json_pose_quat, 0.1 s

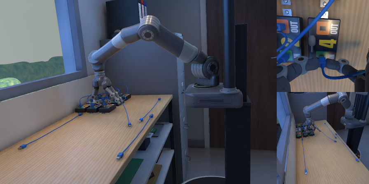R 656 100 53, -5 -1 -100, -100 -3 5, 9, tips 0 -18 158, 30 106 171, 0 14 159, -30 113 167. Base. Camera -11 1330 378, 33 -92 -19, -94 -32 -9
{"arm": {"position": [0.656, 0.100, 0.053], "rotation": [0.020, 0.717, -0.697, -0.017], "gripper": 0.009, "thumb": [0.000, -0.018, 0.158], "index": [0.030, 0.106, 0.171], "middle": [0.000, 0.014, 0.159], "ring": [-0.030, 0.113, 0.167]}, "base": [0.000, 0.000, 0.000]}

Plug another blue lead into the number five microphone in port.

{"arm": {"position": [0.657, 0.090, 0.078], "gripper": 0.000, "thumb": [0.000, 0.006, 0.142], "index": [0.030, 0.109, 0.170], "middle": [0.000, -0.022, 0.131], "ring": [-0.030, 0.105, 0.172]}}
